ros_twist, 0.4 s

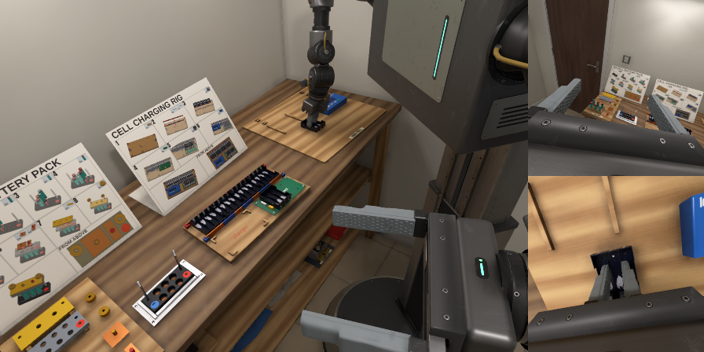R 146 -581 31, 12 -19 -97, -82 -57 1, 19. L 433 399 505, 85 -52 -7, -52 -85 -5, 110. Base. Camera 504 573 759, -9 -77 -63, -97 20 -10

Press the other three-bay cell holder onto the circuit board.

right_twist: {linear: {x: 0.002, y: 0.004, z: 0.072}, angular: {x: 0.00, y: 0.00, z: 0.00}}
right_gripper: {position: 0.000}
left_twist: {linear: {x: 0.000, y: 0.000, z: 0.000}, angular: {x: 0.00, y: 0.00, z: 0.00}}
left_gripper: {position: 0.110}
cmd_vel: {linear: {x: 0.000, y: 0.000}, angular: {z: 0.000}}
